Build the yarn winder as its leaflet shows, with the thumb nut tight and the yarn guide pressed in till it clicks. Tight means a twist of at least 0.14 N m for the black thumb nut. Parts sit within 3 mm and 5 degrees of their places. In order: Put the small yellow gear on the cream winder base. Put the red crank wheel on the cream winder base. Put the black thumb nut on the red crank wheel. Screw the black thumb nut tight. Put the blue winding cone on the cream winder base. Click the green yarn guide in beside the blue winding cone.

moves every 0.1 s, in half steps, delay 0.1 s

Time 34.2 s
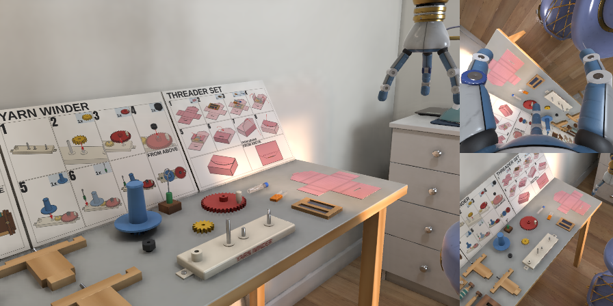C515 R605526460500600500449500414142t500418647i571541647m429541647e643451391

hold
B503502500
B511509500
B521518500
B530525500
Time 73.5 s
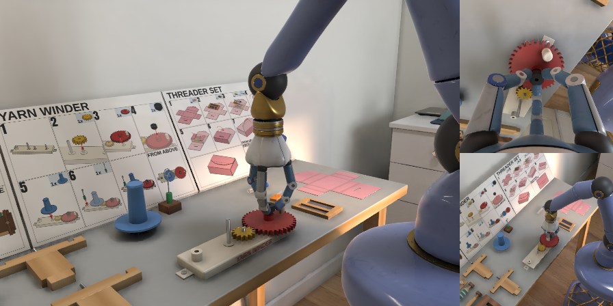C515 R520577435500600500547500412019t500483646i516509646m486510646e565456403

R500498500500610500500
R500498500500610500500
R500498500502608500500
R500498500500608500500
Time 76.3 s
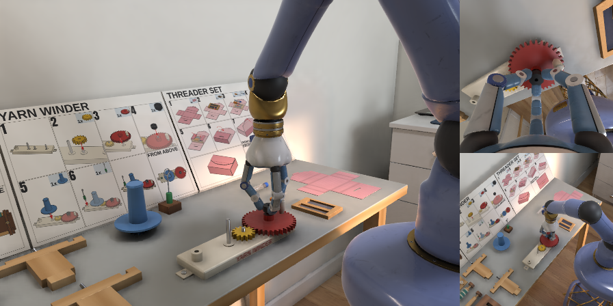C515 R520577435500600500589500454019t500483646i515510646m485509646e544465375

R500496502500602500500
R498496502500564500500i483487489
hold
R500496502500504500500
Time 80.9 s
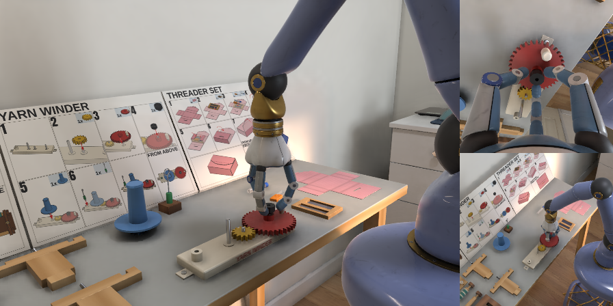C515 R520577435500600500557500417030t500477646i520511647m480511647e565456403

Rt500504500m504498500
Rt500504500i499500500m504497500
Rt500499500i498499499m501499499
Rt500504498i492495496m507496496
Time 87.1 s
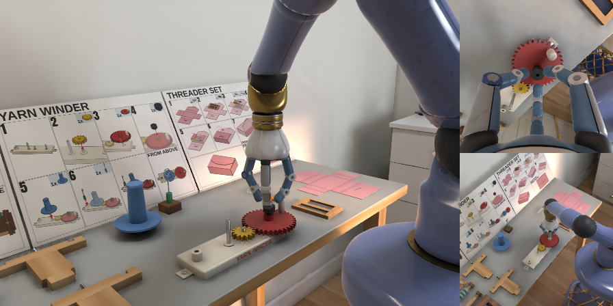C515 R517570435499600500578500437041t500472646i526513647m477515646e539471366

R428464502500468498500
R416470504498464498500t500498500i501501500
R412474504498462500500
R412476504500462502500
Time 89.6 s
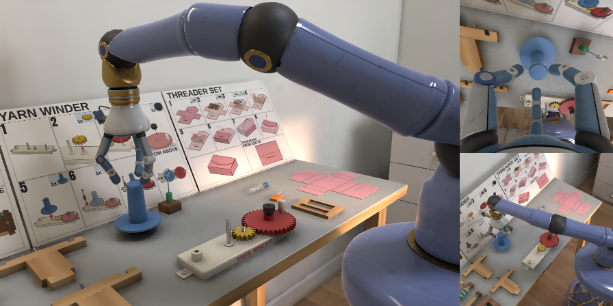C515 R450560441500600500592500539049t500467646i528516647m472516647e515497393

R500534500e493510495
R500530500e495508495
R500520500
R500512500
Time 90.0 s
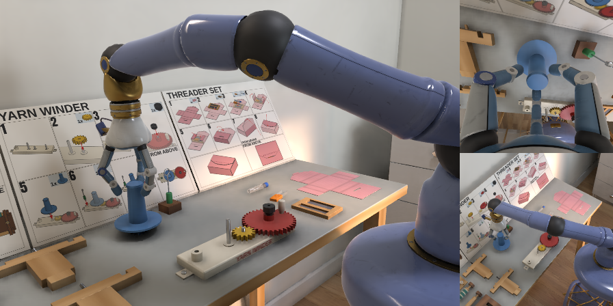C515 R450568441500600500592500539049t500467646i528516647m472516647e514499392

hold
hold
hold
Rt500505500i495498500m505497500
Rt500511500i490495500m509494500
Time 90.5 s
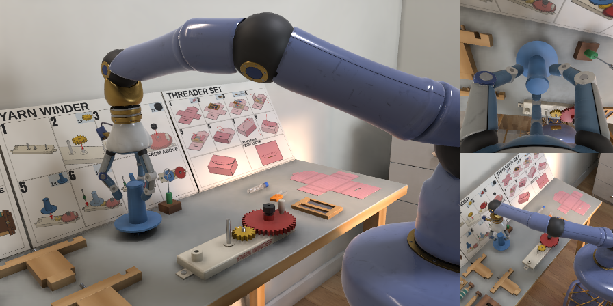C515 R450568441500600500592500539047t500469646i527516647m473516647e514499392

Rt500502499i496498499m504497499
Rt500508497i489494496m511494496
Rt500504500i497498500m503498500
Rt500503500i496497499m505497499
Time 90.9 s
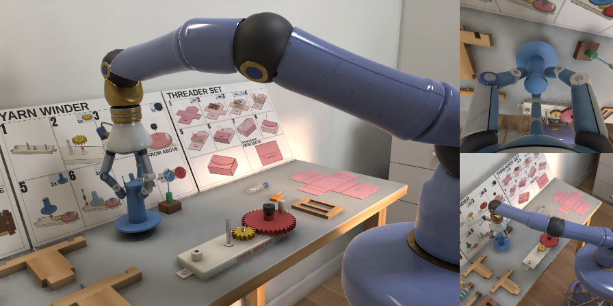C515 R450568441500600500592500539031t500476645i520512646m480511646e514499392

Rt500508498i488493495m512493495
Rt500513494i481489489m519489489
R500494500t500514494
R500484500
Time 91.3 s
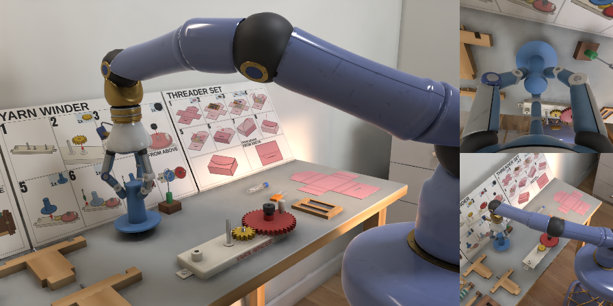C515 R450568441500600500592500539028t500477646i519511645m481510645e514499392

R508466497500496500500t500513494i483491491
R519446489500488500500
R540434480500482500500
R560436469500478500500
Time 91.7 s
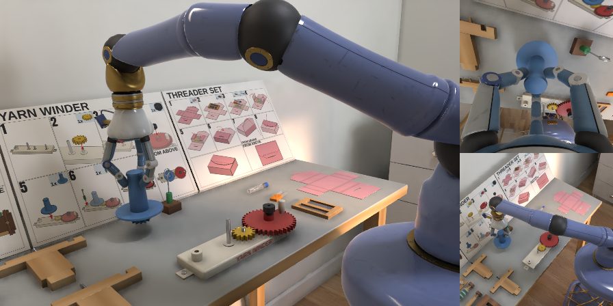C515 R454558439500600500589501546028t500477646i519511645m481510645e518491389

R577446461500474498500
R589456455502474498500e566424440
R593468454502474498500e575428445
R594476452500474498500e583430456
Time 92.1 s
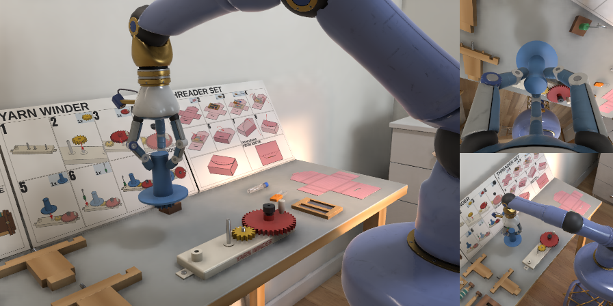C515 R475549428499600500577501564028t500477646i519511645m481510645e533474377

R594484454499474496500
R594490454501474496500
R585496458502474498500
R572502464500472498500
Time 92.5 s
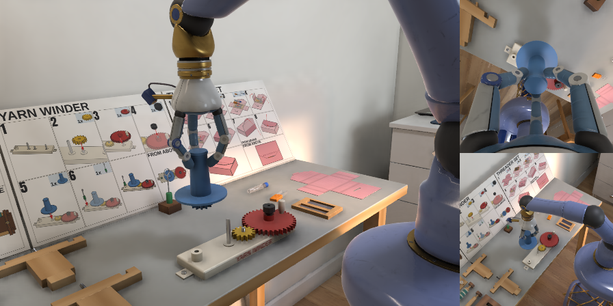C515 R492548419499600500565500576028t500477646i519511645m481510645e553460372

R553508474499476496500
R532512485499482496500
R517512492500488498500
hold
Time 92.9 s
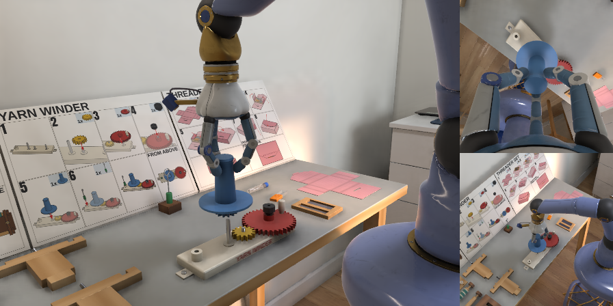C515 R500550415500600500553500585028t500477646i519511645m481510645e562456374

R502502500
Rm518491491
hold
hold
R500502500
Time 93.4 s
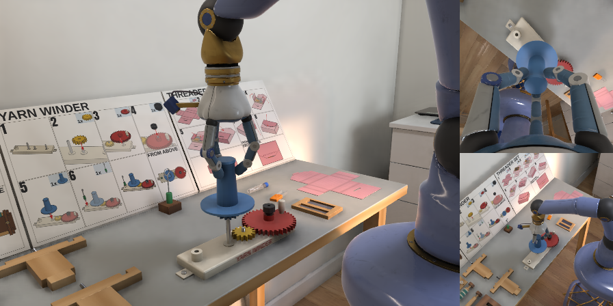C515 R500550415500600500553500585028t500477646i519511645m481511646e562456374

R498506498500502500500
R498510498
R500510500
R500510500
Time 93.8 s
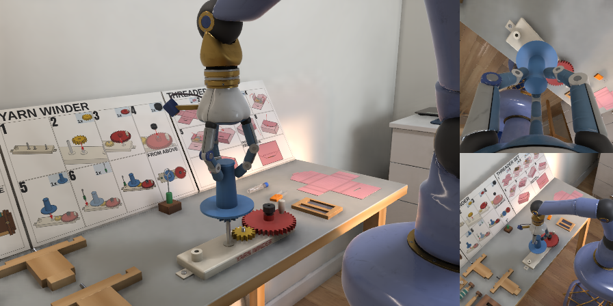C515 R499552415501600500554500584028t500477646i519511645m481511646e560457373

R500508500
R500510500
R500510502
R500510502
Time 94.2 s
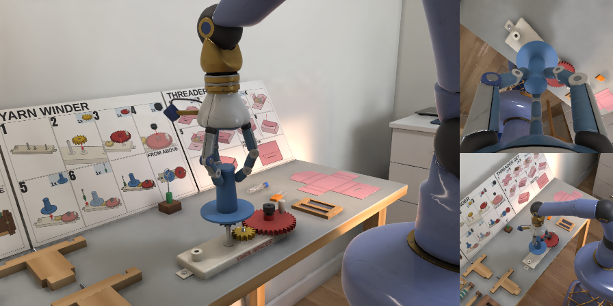C515 R499555415500600500554500584028t500477646i519511645m481511646e559458373

R500510500
R500510500
R500510500
R500510500
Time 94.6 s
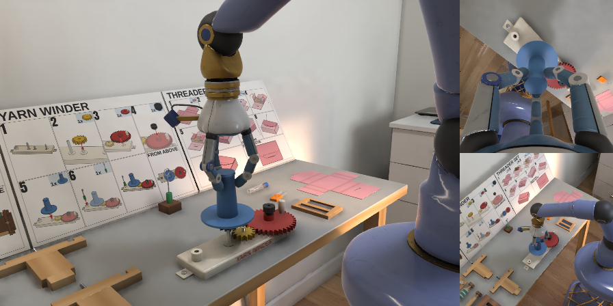C515 R499557415500600500554500584028t500477646i519511645m481511646e558458372

R502510500
R502510500
R500510500
R500510500
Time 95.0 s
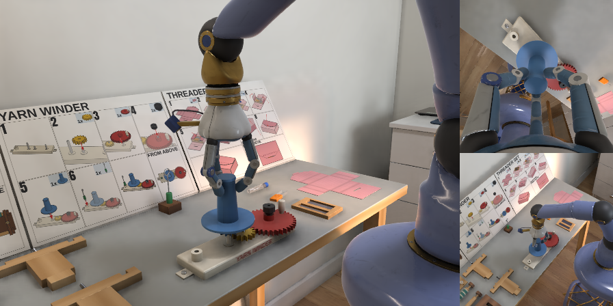C515 R500559415500600500554500584028t500477645i519511645m481511646e557459372

R500510500
R500510500
R500512500
R500512500
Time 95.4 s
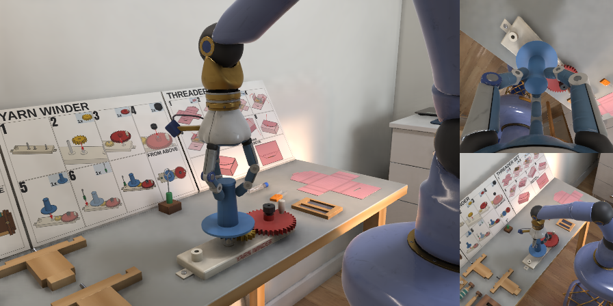C515 R500561415500600500554500584028t500477645i519511645m481511646e555459372

R500512500
R500510498
R500510498
R500510498
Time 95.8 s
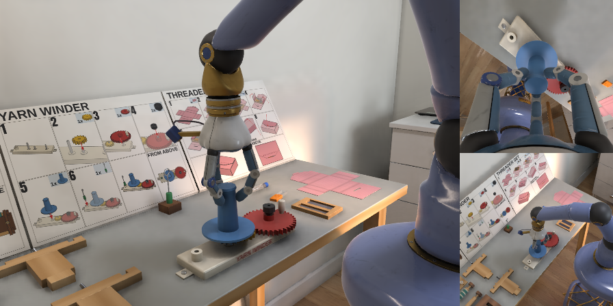C515 R500563415500600500554500584028t500478645i519511645m481511646e554460372

R500508498
R500506498
hold
R500500500
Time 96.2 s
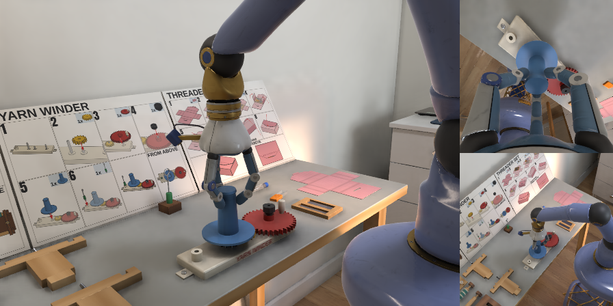C515 R500565415500600500554500584028t500478645i520512645m482512646e554460372

hold
hold
R500500498
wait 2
R500498498t500511495i484492493m516492492
Rt500505498i493497497m507496497
Rt500499500i500499500m499500500
R500494498i501500500m499500500
R500484500t500498500i501500500m499500500
R500472500t500498500i501500500m499500500
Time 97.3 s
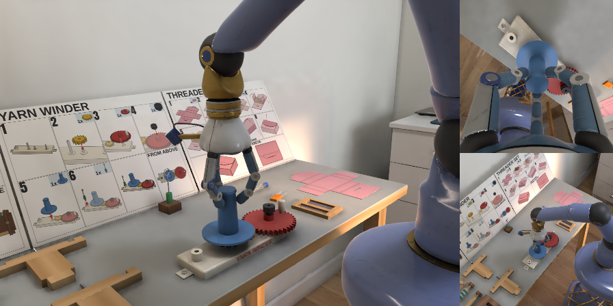C515 R500563415500600500554500584033t500476645i522513646m480513646e555460372

R496458503t500495500i503502499m496502500
R492448511500496500500t500495501i505503500m494503500
R480456529500480500500t500495501m494503500
R465472551500466498500
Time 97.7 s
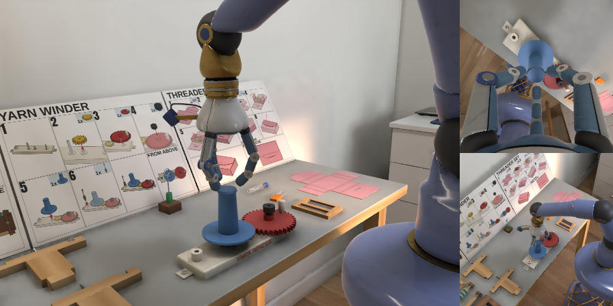C515 R498554418500600500548500588043t500471646i526515646m475515646e557458374

R450486572500456498500t500498501
R441494583500448498500
R438500588500444500500t500499500
R436504590498444502500
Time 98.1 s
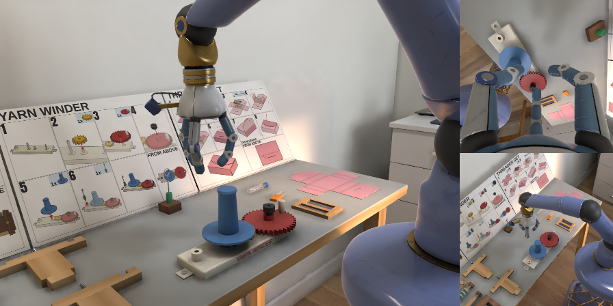C515 R484551437501600500509500600047t500468647i527516646m473516646e542465383

R438506590498446502500
R438510590500446502500
R440514587500446502500e444566573
R441518583500446502500
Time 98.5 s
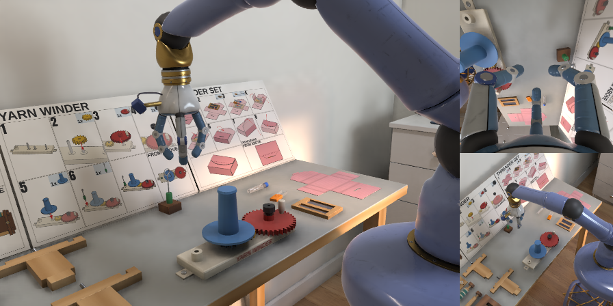C515 R472553454501600500474501597047t500468646i527516646m473516646e529478398

R449522570500444502500
R460524558500446502500
R473524538501456504500
R485522520501470504500
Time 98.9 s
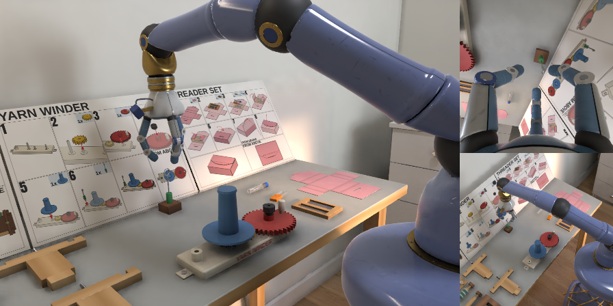C515 R463558467501600500438501578047t500468646i527516646m473516646e523491412

R493512507500484502500
R498504502
hold
hold
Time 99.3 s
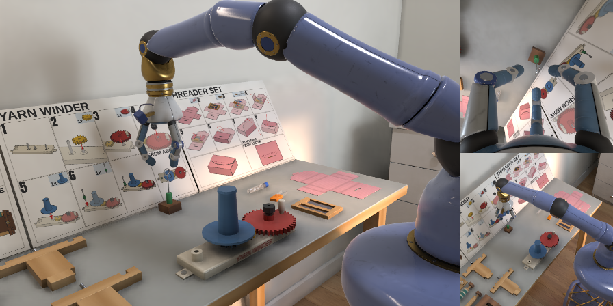C515 R463559467500600500434500575047t500468646i527516646m473516646e523492414

hold
R500510500t500502500i499499500m501499500
R500522498t500505500i497498500m503498500
R500542498
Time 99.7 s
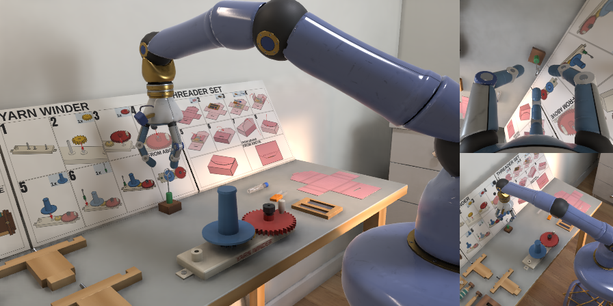C515 R463561467500600500434500576044t500470646i526515646m474515646e523492413

R500558500t500505500i497498500m503498500
R500564500t500504500i497498500m503498500
R502562500i497498500m503498500
R502552500i499499500m501499500
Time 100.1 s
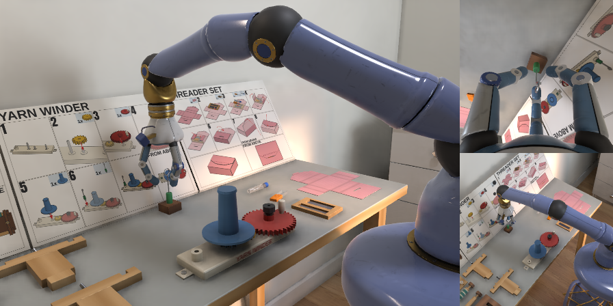C515 R463574467501600500435500576035t500476646i522513646m477513646e521496413

R500542500t500507498i492496497m508495497
R500528500t500501500i499500500m501500500
R500516500t500505498i494497498m506497498
R500506500t500496501i503501502m498501502
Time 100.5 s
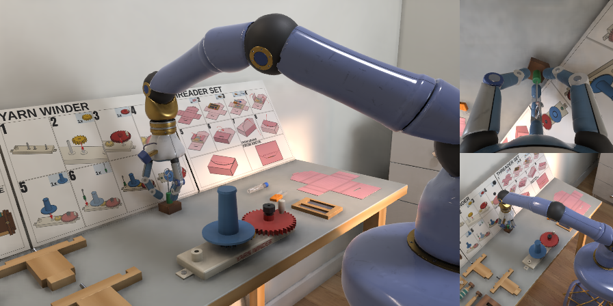C515 R463581467501600500434500576026t500479645i518511645m481511645e519498413

R500502500
hold
hold
Rt500502500i498499500m502499500
Rt500504500i496498500m504497500
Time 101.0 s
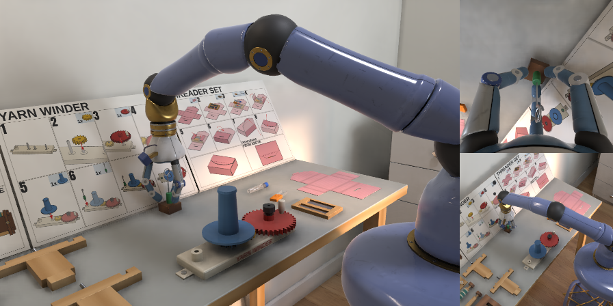C515 R463582467500600500434500576031t500476646i520511647m480511647e519498413

Rt500504500i495498500m505497500
Rt500504500i496498500m505497500
Rt500504500i496497500m505498500
Rt500504500i496497500m505497500
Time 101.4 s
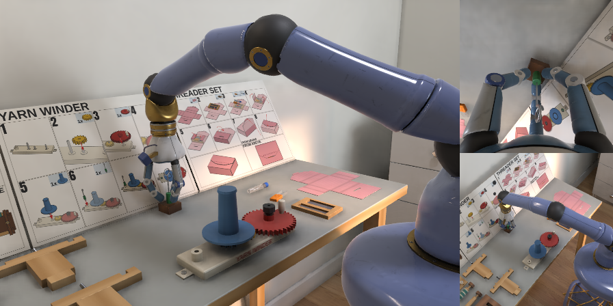C515 R463582467500600500434500576019t500482646i515509647m486508647e519498413

Rt500504500i495497500m505497500
Rt500504500i495498500
Rt500504500i499500499m501500499
Rt500504498i493497496m508496496
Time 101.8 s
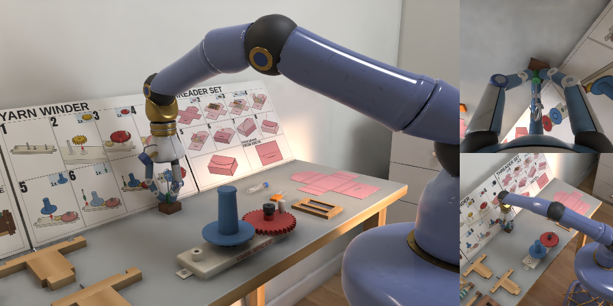C515 R463581467500600500434500576012t500486647i513507647m488506648e519498413

Rt500513493i481489488m520489487
Rt500520487i472484479m529483478
R500498500t500523486i470483476m531482475
R500488500t500523486i470483476m531483475
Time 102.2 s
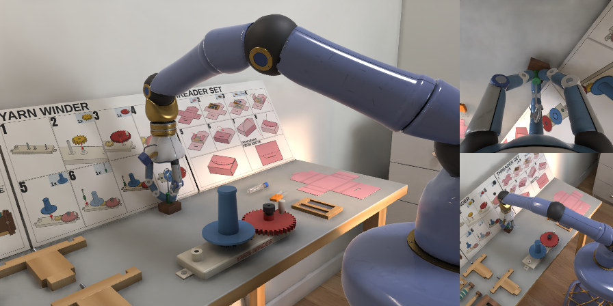C515 R463581467500600500434500576008t500487646i511506646m490505646e519498413

R502474498t500523485i469483475m531482474
R505454489500508500500
R508440475500520500500
R517438449500540500500e514448443
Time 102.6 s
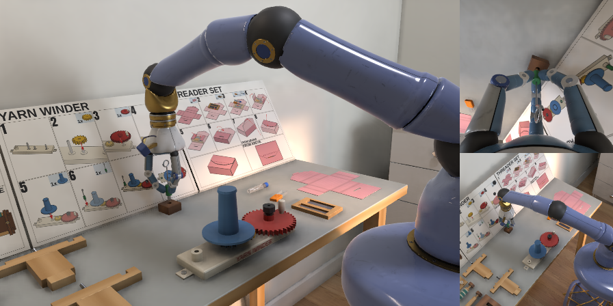C515 R464571463500600500443500582008t500488645i511506646m490506646e521493411

R526444426500558500500
R531454409500568498500
R535462404500570498500
R536472400500572498500
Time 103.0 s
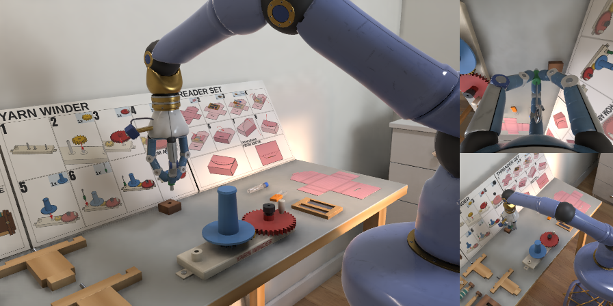C515 R470563447500600500482500598008t500488645i511506646m490506646e527479393

R536478398500572498500
R536484396500570498500
R536488396500570498500
R538496396500570498500e545476421
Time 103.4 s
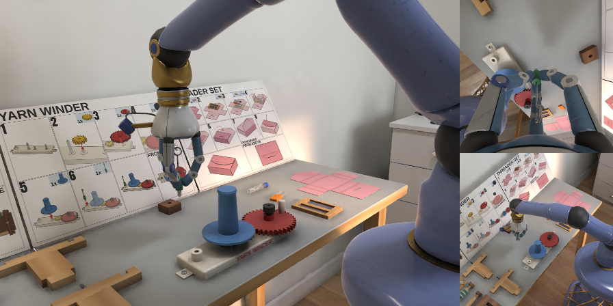C515 R478559425500600500534500594008t500488645i511506646m490506646e537470377

R536506398500570500500
R533518406500568500500
R529528421500562498500
R519544449500542498500
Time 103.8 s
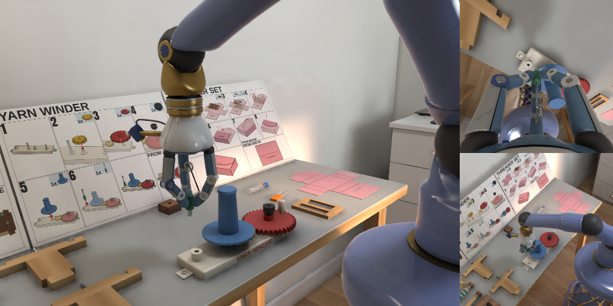C515 R485563405500600500575500566008t500488645i511506646m490506646e545468362

R508554473500522498500
R503546492
R502530498
R500516500
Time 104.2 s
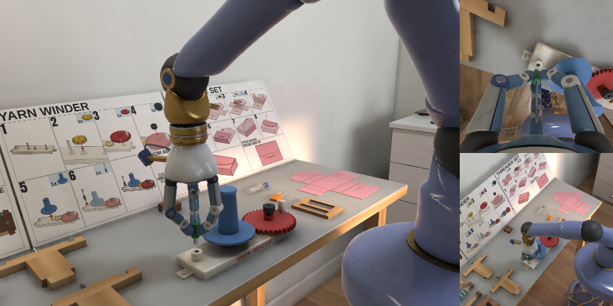C515 R486573401501600500581499559008t500488645i511506646m490506646e543471359

hold
R500502500
hold
hold
hold
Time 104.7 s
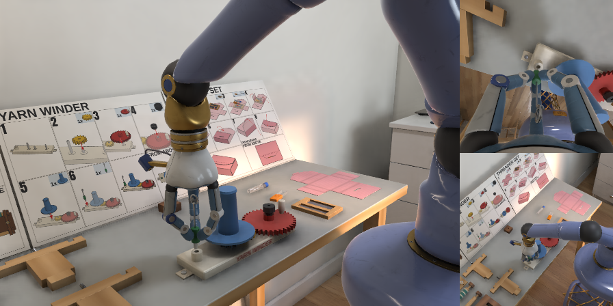C515 R486574401501600500581500559008t500488645i511506646m490506646e542471359

R500500502
R501502504
R501504506
R501506506
R501506504
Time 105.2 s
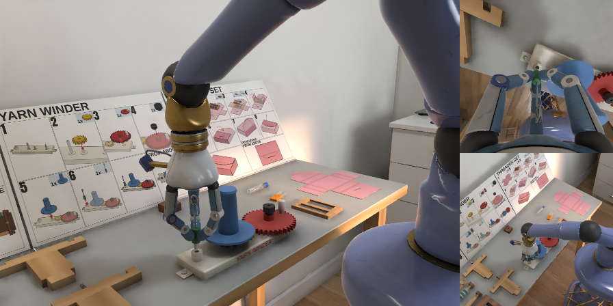C515 R486575402501600500581500559008t500488645i511506646m490506646e541471360

R500508502
R500508502
R500510502
R500510500
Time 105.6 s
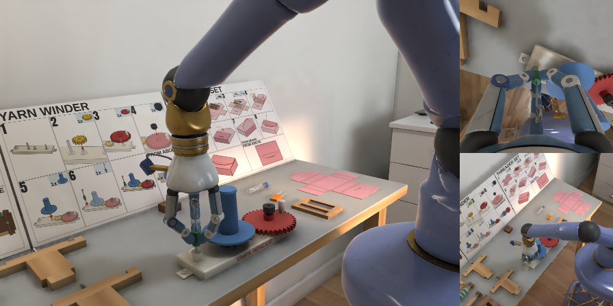C515 R486577403501600500581500559008t500488645i511506646m490506646e540472360

R500510500
R502508500
R502508500
R500508500
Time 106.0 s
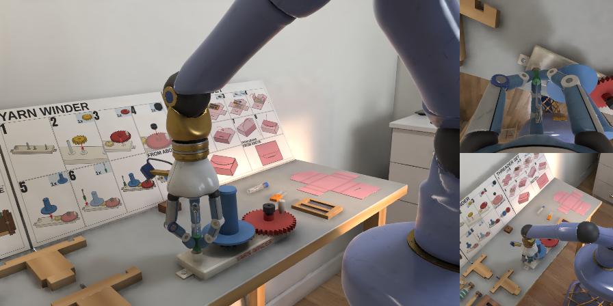C515 R486578402501600500581500559008t500488645i511506646m490505646e540473360

R500508500
R500506500
R500508500
R500510500
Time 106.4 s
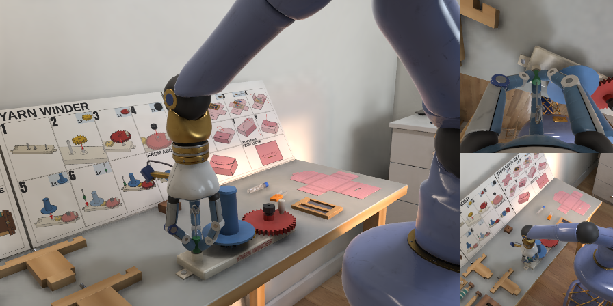C515 R486579402500600500581500559008t500488645i511506646m490506646e539473360

R500512500
R500514500t500522486i470482476m531482474
hold
hold
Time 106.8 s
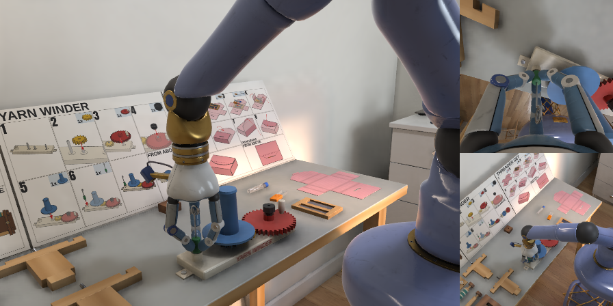C515 R486579402500600500581500559008t500488645i511506646m490505646e539473360

R502506500
R502500500
R502498500
R500496500
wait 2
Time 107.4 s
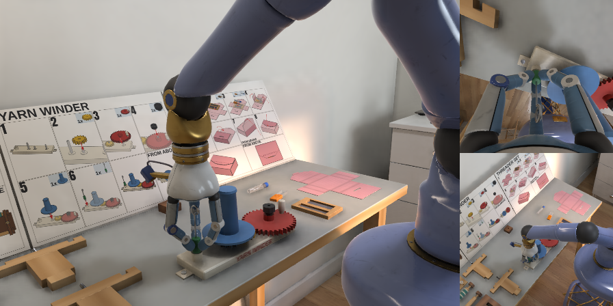C515 R486579402501600500581499559008t500487645i511506646m490505646e539473360

Rt500512493i483490489m517490489
R502494500t500499500i499500500m501500500
Ri501500500m499500500
R500492500t500499500i501501500m499501500
R500486500t500499499i501501499m499501499
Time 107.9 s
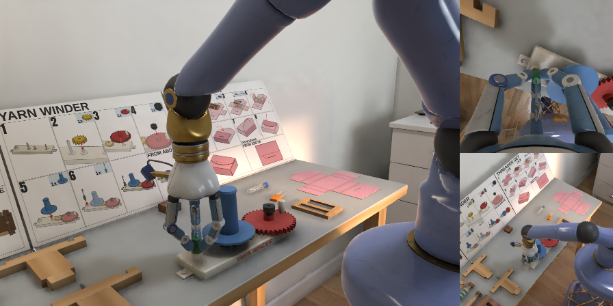C515 R486578402501600500581500559013t500485646i514507647m488506647e540473360

R500476500t500498499i501501499m498501499
R500450500t500491500i507504499m490506499e522484497
R500424500t500492501i507504500m491505500e534476499
R502408498t500495501e541470504
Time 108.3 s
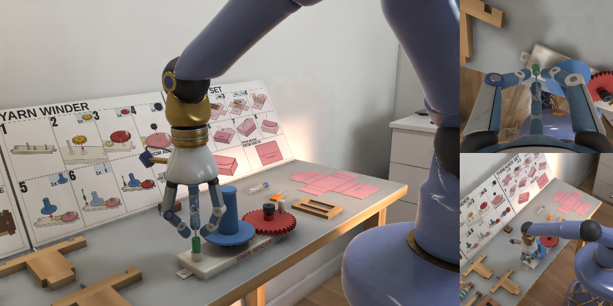C515 R486565402500600500581500559029t500477646i519510646m480511646e545469360

R503404495e543470506
R514418484500500500500e549470503
R530436471e559470500
R541458460
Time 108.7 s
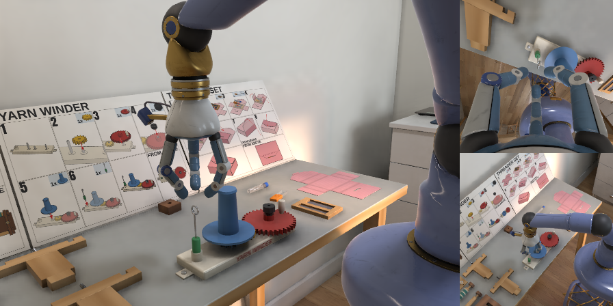C515 R490550398499600500581501559031t500476646i521511646m479512646e556462361

R542476458
R531488465i500501500
R519494479
R509498491
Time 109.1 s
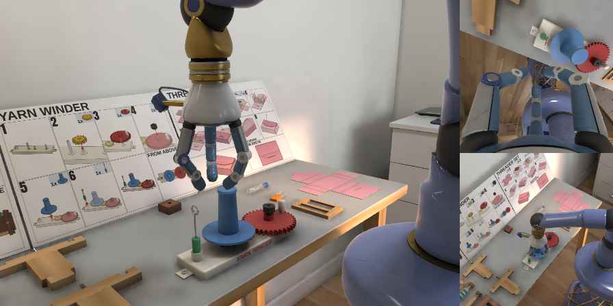C515 R496547392500600500581500559032t500476646i521512646m479512646e566458361

R504500497
hold
hold
hold
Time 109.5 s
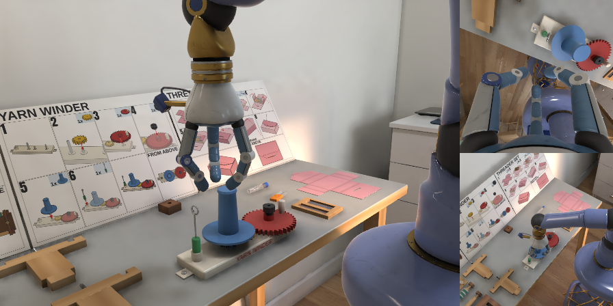C515 R496548392500600499581500559032t500476646i521512646m479512646e566458361

hold
hold
hold
hold
